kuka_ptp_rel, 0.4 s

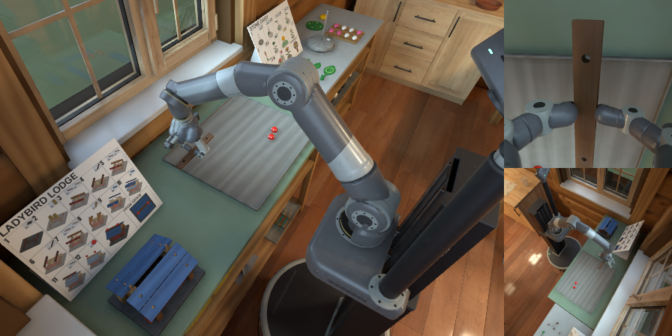R joints 2 41 6 80 -32 70 -8, 699 -15 136, 0 -13 -99, 100 -3 0, 17, tips 0 -23 158, 30 108 170, 0 17 160, -30 102 174. Torso joints 729. Base. Camera 104 614 1025, 31 -58 -75, -85 -52 4

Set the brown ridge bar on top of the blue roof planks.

PTP_REL {A1 -9.62, A2 -5.89, A3 1.15, A4 6.76, A5 0.02, A6 0.64, A7 10.68}
GRIP(1.9)
